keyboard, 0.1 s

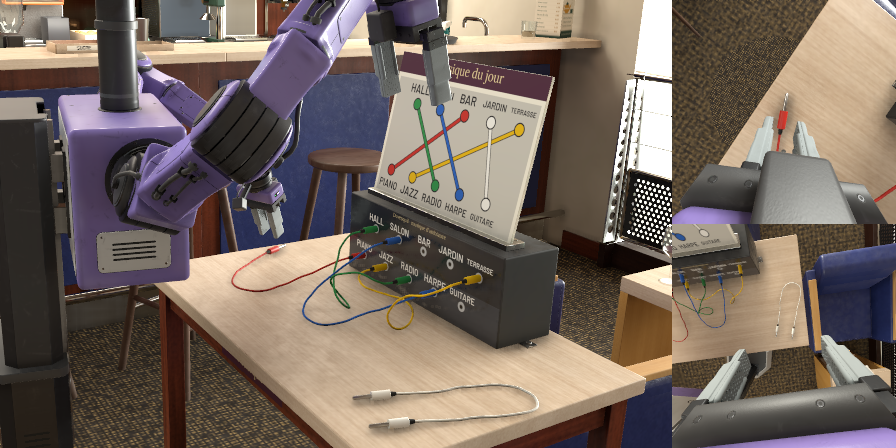R 110 163 1134, 22 97 11, 56 -4 -83, 94. L -129 585 1821, 21 93 31, 83 0 -56, 30. Base. Camera 644, 1 30 95, 100 -3 0

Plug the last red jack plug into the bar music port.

-
